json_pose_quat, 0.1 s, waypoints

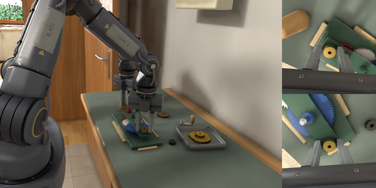R 437 -95 954, 0 0 -100, 84 -54 0, 31. L 453 123 955, 0 0 -100, 40 -92 0, 31. Base. Camera 106 -772 1330, 40 86 -32, 91 -40 5
{"right": {"position": [0.437, -0.095, 0.954], "rotation": [0.000, -0.877, -0.480, 0.000], "gripper": 0.031}, "left": {"position": [0.453, 0.123, 0.955], "rotation": [0.000, 0.979, 0.203, -0.001], "gripper": 0.031}, "base": [0.000, 0.000, 0.000]}

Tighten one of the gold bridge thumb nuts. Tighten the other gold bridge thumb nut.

{"right": {"position": [0.436, -0.095, 0.955], "rotation": [0.000, -0.631, -0.776, 0.001], "gripper": 0.032}, "left": {"rotation": [0.000, 0.831, 0.556, -0.002]}, "base": [0.001, 0.001, 0.000]}
